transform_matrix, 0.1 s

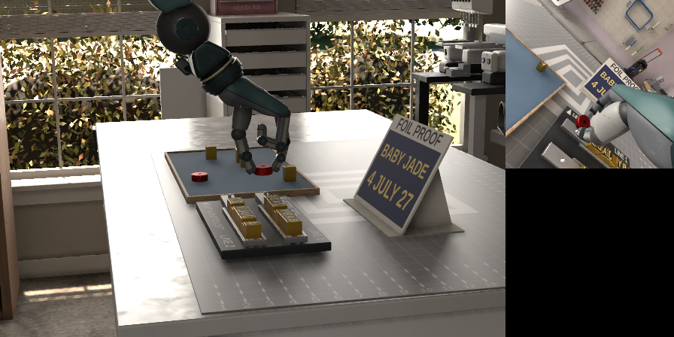R 73 -603 80, 0 0 -100, 0 -100 0, 11, tips 15 29 124, 15 65 125, 6 45 63. Base. Camera -1138 -361 348, 96 -18 -22, -19 -98 -2
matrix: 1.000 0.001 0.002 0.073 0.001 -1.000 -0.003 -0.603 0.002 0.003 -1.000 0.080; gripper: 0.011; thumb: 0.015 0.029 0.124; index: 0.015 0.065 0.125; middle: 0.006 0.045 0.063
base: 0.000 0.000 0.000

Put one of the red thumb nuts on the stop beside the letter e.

matrix: 1.000 0.001 0.000 0.075 0.001 -1.000 -0.003 -0.603 0.000 0.003 -1.000 0.080; gripper: 0.000; thumb: 0.016 0.041 0.121; index: 0.017 0.054 0.121
base: -0.014 0.000 -0.002
